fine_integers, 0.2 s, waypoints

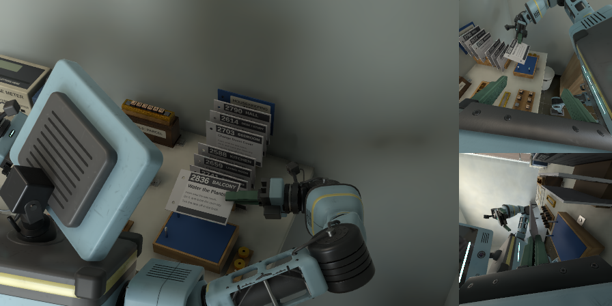R 457 -295 131, -7 99 -14, 31 -12 -94, 2. L 365 61 255, -2 -84 -54, -98 11 -14, 110. Base. Camera -530 -492 1295, 69 14 -71, 20 -98 0
45737,-29495,13109,-16878,-3158,-1747,175,36493,6112,25531,14778,-17891,9563,11000,0,0,0

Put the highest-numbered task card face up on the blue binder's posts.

42810,-28957,10598,-16666,-1232,54,26,36580,6136,25519,14777,-17900,9542,11000,-27,28,0
